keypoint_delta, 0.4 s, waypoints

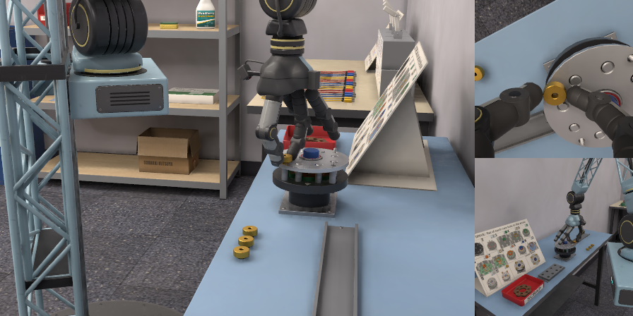R 88 307 1086, 0 100 0, 63 0 78, 24, tips 0 -24 176, 30 124 157, 0 23 178, -30 124 157. Camera 426, 0 28 96, 100 0 0

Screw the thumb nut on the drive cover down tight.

R500500500513501515488501484t500517494i500492506m500473489r500492506
